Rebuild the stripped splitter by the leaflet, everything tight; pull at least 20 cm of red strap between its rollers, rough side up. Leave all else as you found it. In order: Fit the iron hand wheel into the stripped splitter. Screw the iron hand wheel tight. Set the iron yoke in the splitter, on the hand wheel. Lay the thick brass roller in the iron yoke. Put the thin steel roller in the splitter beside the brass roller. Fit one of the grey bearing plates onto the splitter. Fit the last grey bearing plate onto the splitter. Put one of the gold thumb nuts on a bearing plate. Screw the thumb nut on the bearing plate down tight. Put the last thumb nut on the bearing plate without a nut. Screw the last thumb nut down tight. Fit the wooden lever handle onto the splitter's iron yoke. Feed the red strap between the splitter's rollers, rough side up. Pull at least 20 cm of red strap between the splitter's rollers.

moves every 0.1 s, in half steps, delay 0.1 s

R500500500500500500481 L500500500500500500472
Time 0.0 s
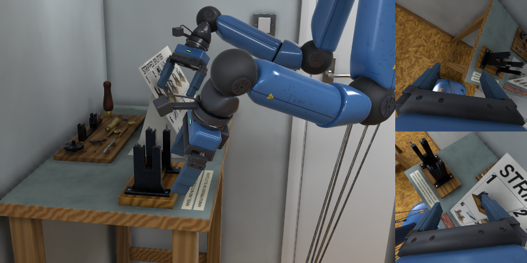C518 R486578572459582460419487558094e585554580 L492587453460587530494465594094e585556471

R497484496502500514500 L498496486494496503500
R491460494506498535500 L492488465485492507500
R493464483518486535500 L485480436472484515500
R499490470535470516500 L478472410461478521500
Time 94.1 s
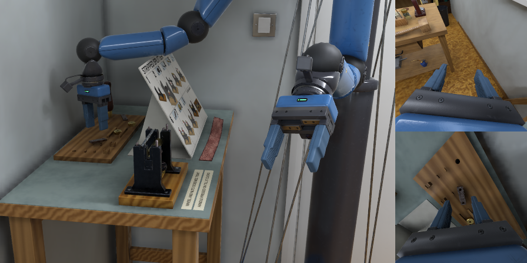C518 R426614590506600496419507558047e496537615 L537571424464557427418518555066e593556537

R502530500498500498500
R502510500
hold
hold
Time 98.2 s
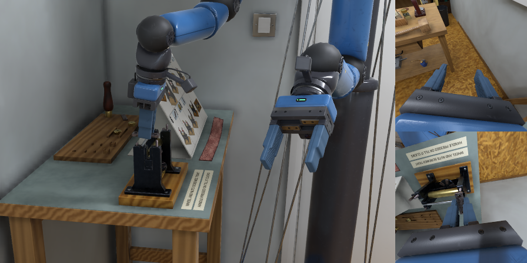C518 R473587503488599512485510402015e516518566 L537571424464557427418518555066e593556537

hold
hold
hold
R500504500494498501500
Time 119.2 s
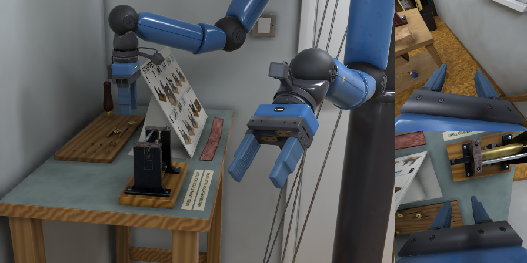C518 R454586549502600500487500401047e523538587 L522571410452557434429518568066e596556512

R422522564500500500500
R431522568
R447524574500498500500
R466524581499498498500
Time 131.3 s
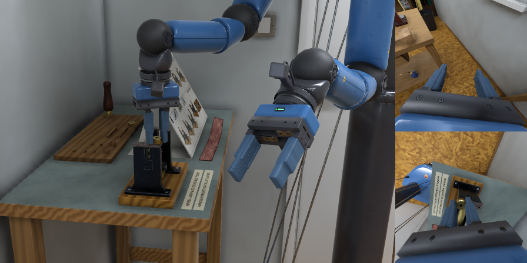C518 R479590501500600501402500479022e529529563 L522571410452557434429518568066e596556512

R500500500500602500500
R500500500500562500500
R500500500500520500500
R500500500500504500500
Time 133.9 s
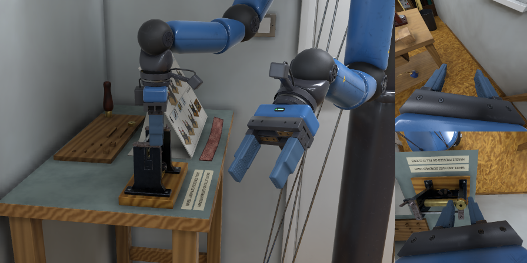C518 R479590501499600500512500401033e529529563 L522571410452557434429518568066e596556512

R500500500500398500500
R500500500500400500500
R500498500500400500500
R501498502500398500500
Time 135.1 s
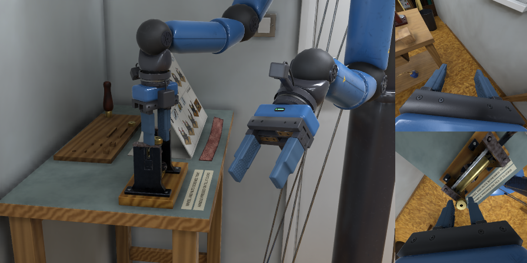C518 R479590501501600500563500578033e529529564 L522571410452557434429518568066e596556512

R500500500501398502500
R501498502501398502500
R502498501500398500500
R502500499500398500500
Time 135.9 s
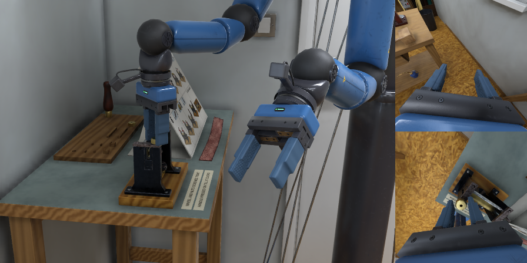C518 R479590501500600500440500580033e529529563 L522571410452557434429518568066e596556512

hold
R500498500500502500467
hold
hold
hold
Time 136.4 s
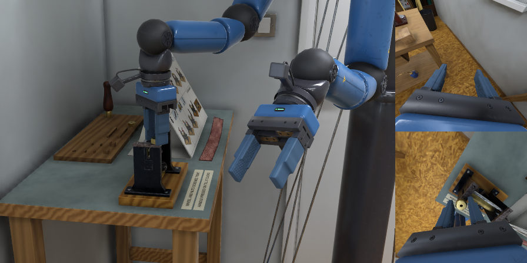C518 R479590501500600500440500580033e529529563 L522571410452557434429518568066e596556512

hold
hold
R501500502500506500500
R501500502500546500500
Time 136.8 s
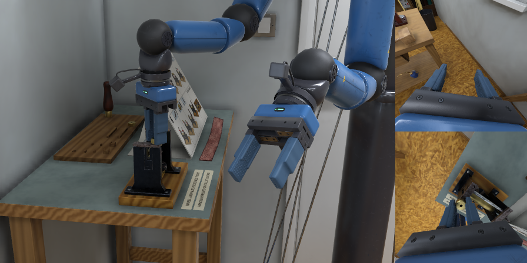C518 R479590501500600500440500580024e529529563 L522571410452557434429518568066e596556512

R500500500500588500500
R500500500500604500500
R500500500500608500500
R500500500500610500500
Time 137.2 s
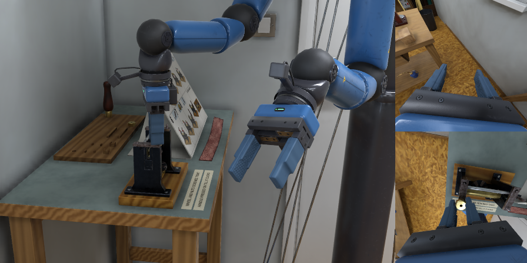C518 R479590501500600500491500600024e529529563 L522571410452557434429518568066e596556512

R502500499500610500500
R502500499500608500500
R500500500500608500500
R500500500500608500500
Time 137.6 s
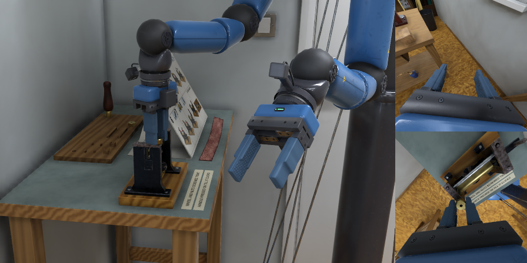C518 R479590501500600500568500574024e529529563 L522571410452557434429518568066e596556512

R500500500500610500500
R499500498500610500500
R499500498500608500500
R499500498500608500500
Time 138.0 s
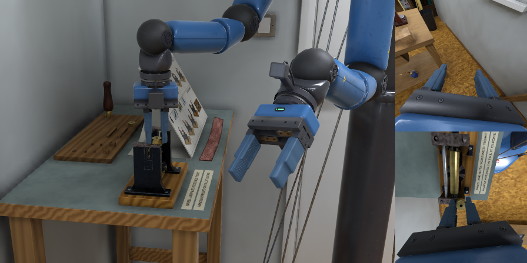C518 R479590502500600500600500499024e529529564 L522571410452557434429518568066e596556512

R499500498500608500500
R499500498501610502500
R499500498501610502500
R498500499500608500500
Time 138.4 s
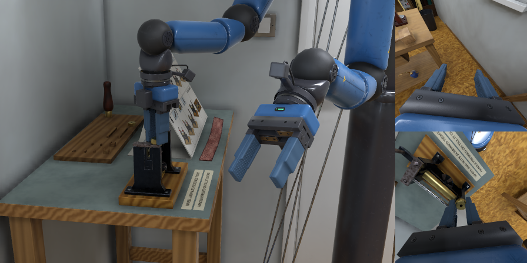C518 R479590501500600500567500426024e529529564 L522571410452557434429518568066e596556512

R498500501500608500500
R498500501500610500500
R498500501500610500500
R498500501501608502500
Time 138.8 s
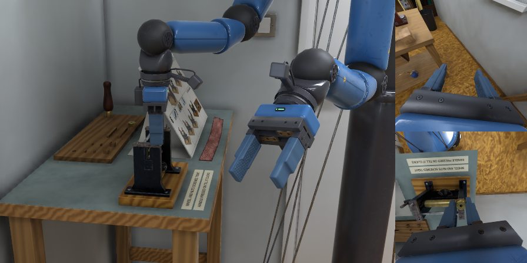C518 R479590501500600500490500401024e529529563 L523571410452557434429518568066e596556512

R498500501500608500500
R498500501500610500500
R498500501500610500500
R498500501500610500500
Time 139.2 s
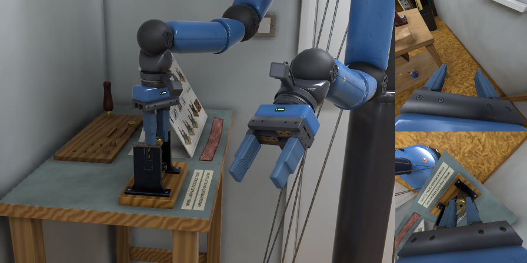C518 R479590501500600500420500441024e529529563 L522571410452557434429518568066e596556512

R500500500502610499500
R501500502502608499500
R501500502500600500500
R501500502500562500500
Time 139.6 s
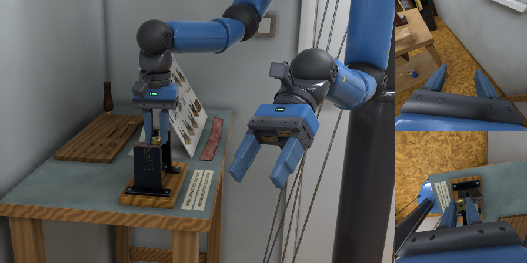C518 R479590501500600500402500520024e529529563 L522571410452557434429518568066e596556512

R501500502500522500500
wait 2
R501500502500500500510
R501500502500500500509
hold
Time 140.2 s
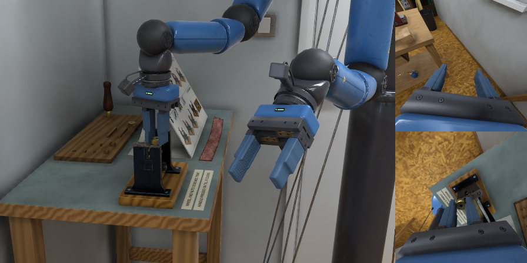C518 R479590501500600500411500546024e529529563 L522571410452557434429518568066e596556512

hold
hold
hold
R499498498500492500500
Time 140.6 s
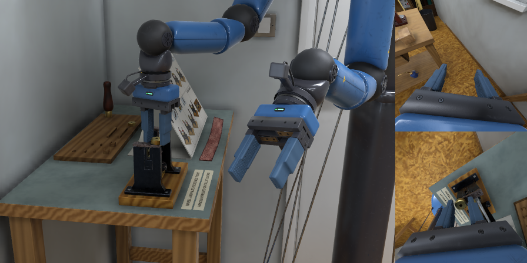C518 R479590502500600500411500546033e529529564 L522571410452557434429518568066e596556512

R499498498500454500500
R500500500500412500500
R500500500500394500500
R500500500500392500500
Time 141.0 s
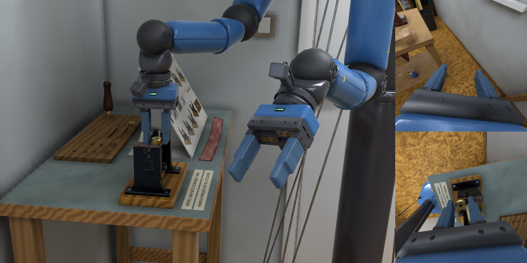C518 R479590501500600500400500503033e529529563 L522571410452557434429518568066e596556513

R500498500500392500500
R501500502500392500500
R500500500500390500500
R500500500500390500500
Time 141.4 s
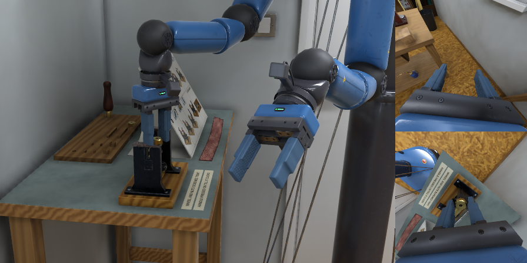C518 R479590501500600500431500428033e529529563 L522571410452557434429518568066e596556512

R502498499500392500500
R502500501500392500500
R500500500500390500500
R500498500500392500500
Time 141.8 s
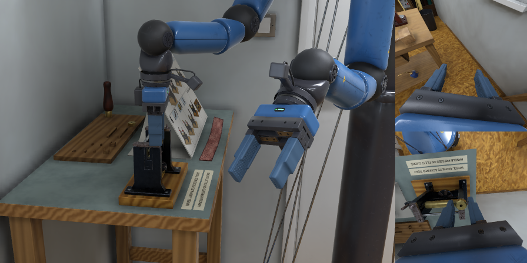C518 R479590501500600500507500400033e529530564 L522571410452557434429518568066e596556512

R500498500500392500500
R500500500500392500500
R500500500500392500500
R500498500500390500500
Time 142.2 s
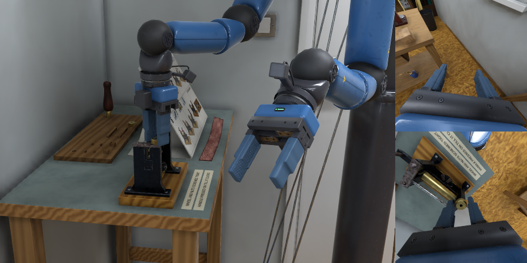C518 R479590501500600500578500438033e529530564 L522571410452557434429518568066e596556512

R500498500500390500500
R500500500500392500500
R501500502500392500500
R500500500500390500500
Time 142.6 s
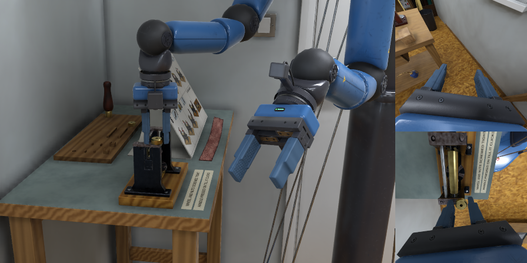C518 R479590501500600500599500516033e529529564 L522571410452557434429518568066e596556512

R500500500500390500500
R500498500500392500500
R501500502500392500500
R501500502500392500500
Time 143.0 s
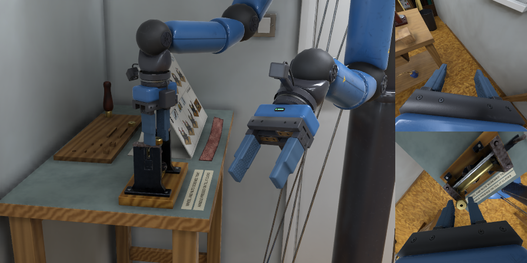C518 R479590501501600500554500584033e529529563 L522571410452557434429518568066e596556512

R502500499500392500500
R502500499498392501500
R500500500498390501500
R500500500500398500500
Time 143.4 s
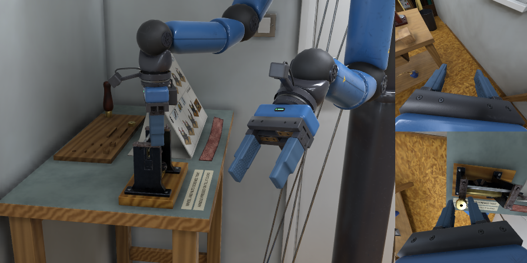C518 R479590501501600500474500597033e529529563 L522571410452557434429518568066e596556512

R500498500500438500500
R500498500500478500500
hold
hold
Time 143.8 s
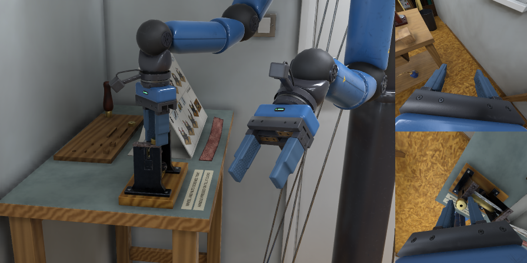C518 R479590501501600500439500579033e529529563 L522571410452557434429518568066e596556512

R501500502500502500467
hold
hold
hold
hold
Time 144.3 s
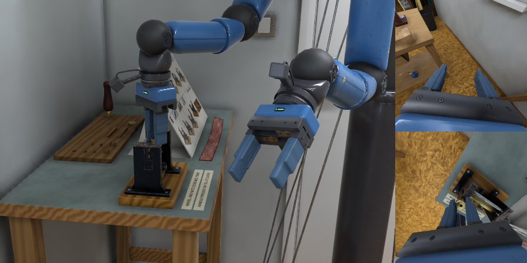C518 R479590501501600500440500580023e529529563 L522571410452557434429518568066e596556512

hold
R500500500500508500500
R500500500500546500500
R500500500500586500500
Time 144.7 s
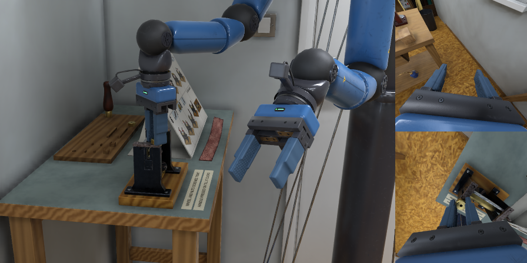C518 R479590501501600500446500584022e529529563 L522571410452557434429518568066e596556512

R500500500500604500500
R500500500500610500500
R500500500500610500500
R500500500500608500500
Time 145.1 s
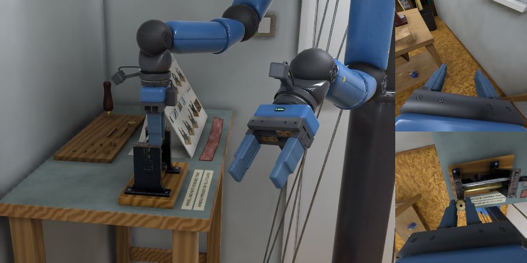C518 R479590501500600500522500597022e529529564 L522571410452557434429518568066e596556512

R500500500500608500500
R500500500500610500500
R500500500500608500500
R500500500500608500500
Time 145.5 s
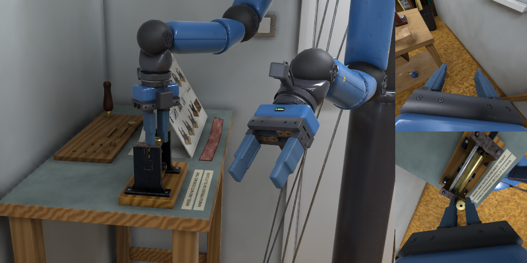C518 R479590501500600499587500549022e529530564 L522571410452557434429518568066e596556512

R500500500500610500500
R500500500500610500500
R500500500500610500500
R500500500500608500500
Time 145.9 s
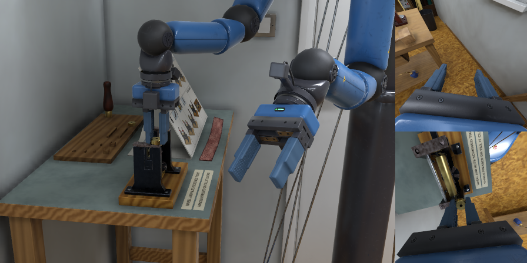C518 R479590501500600500595500469022e529530564 L522571410452557434429518568066e596556512

R500500500500608500500
R500500500500610500500
R500500500500610500500
R500500500500608500500
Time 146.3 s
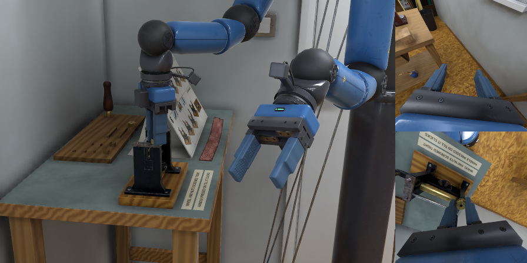C518 R479590501499600500541500409022e529530564 L522571410452557434429518568066e596556512

R500500500500608500500
R500500500500610500500
R500500500500610500500
R500500500500608500500
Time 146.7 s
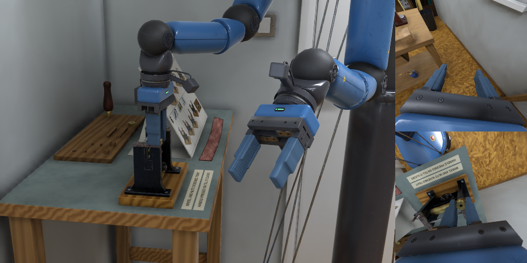C518 R479590501500600500460500409022e529529563 L522571410452557434429518568066e596556512

R500500500500608500500
R500500500500610500500
R500500500500610500500
R500500500500608500500
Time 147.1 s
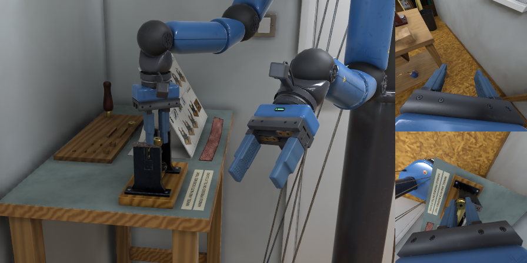C518 R479590501500600501405500469022e529529563 L522571410452557434429518568066e596556512

R500500500500608500500
R500500500500602500500
R500500500500564500500
hold
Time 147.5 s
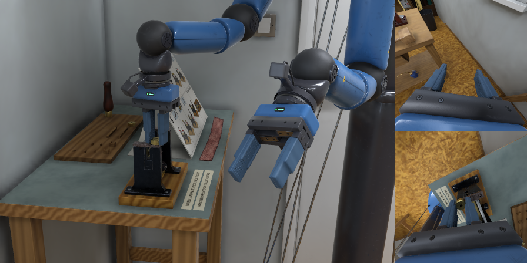C518 R479590501500600500410500543022e529529563 L522571410452557434429518568066e596556512

hold
R500500500500500500500
R500500500500500500511
hold
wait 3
